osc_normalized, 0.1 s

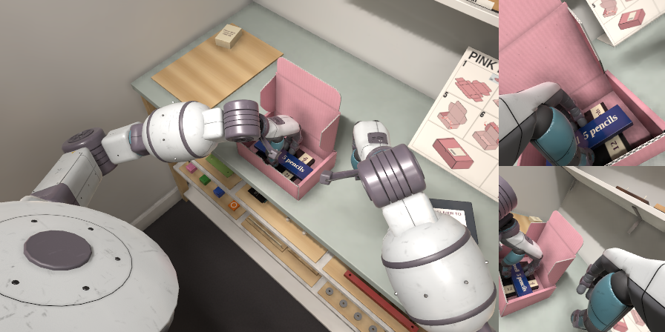R 707 -19 1022, 17 12 -98, 79 57 21, 30, tips 21 33 153, 30 83 155, 6 83 154. L 708 209 839, -1 0 -100, -100 -1 1, 40, tips 21 -25 153, 30 -85 155, 5 -85 155. Base. Camera 209 -253 1780, 36 44 -82, 71 -70 -7

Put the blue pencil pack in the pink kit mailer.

[0.000, 0.000, 0.000, 0.000, 0.000, 0.000, 0.49, 0.000, 0.000, 0.000, 0.000, 0.000, 0.000, 0.000, 0.000, 0.000, 0.002, -0.001, -0.017, 0.000, 0.000, 0.000, 0.58, 0.000, 0.000, 0.000, 0.000, 0.000, 0.000, 0.000, 0.000, 0.000, 0.000, 0.000, 0.000]
